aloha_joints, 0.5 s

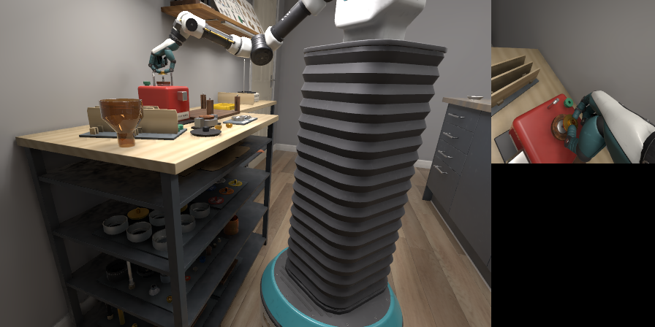R joints 19 48 88 32 -73 23, 501 -552 1035, 0 0 -100, 91 -42 0, 4, tips 17 33 106, 18 60 108, 6 43 66, -10 40 59, -21 40 53. Torso joints 454. Base. Camera 720 560 1025, -46 -83 -32, -88 48 2
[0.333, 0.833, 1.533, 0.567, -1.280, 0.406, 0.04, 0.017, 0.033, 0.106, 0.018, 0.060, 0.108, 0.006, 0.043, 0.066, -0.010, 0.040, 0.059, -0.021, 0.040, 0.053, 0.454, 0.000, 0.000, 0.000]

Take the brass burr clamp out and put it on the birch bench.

[0.018, 0.940, 1.854, 0.506, -1.287, 0.794, 0.00, 0.020, 0.051, 0.096, 0.022, 0.042, 0.097, 0.007, 0.044, 0.064, -0.010, 0.042, 0.056, -0.021, 0.041, 0.052, 0.454, 0.000, 0.000, 0.000]
